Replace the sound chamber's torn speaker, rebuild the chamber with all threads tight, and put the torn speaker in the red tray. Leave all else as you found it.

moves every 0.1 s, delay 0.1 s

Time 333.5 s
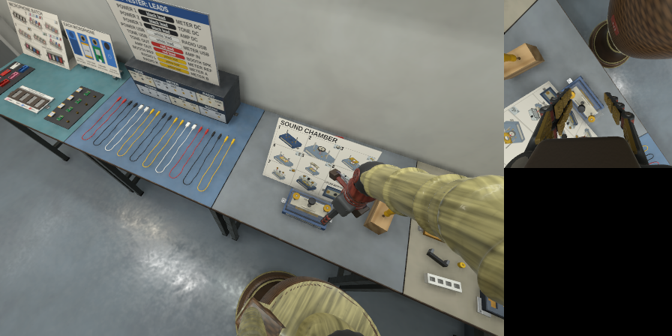C562 R570684304500600500415500448069e554535237

hold
R499498497
hold
R500498498
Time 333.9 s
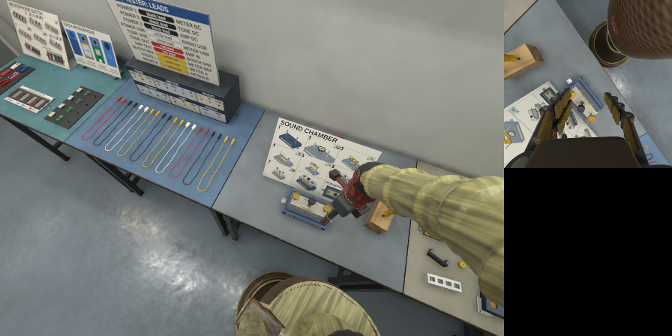C562 R570684303500600500415500448069e554535237

hold
hold
hold
hold
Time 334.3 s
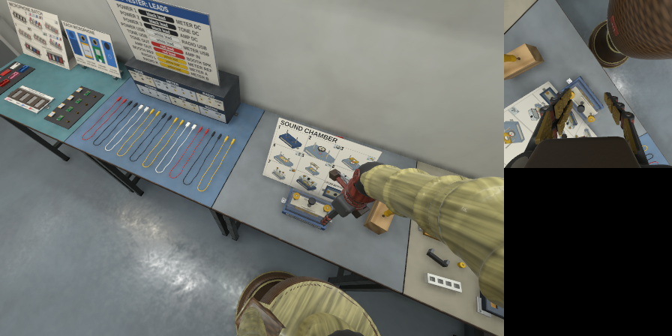C562 R570684303500600500415500448069e554535237

hold
hold
hold
hold
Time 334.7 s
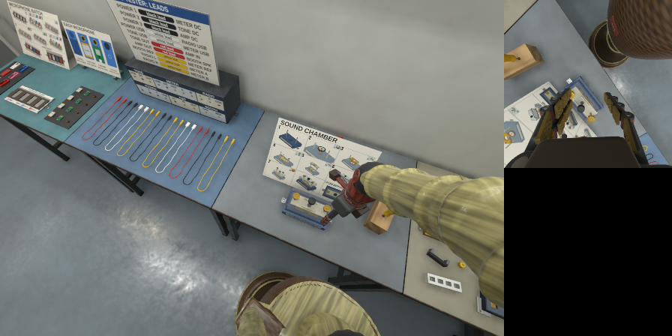C562 R570684303500600500415500448069e554535237

done
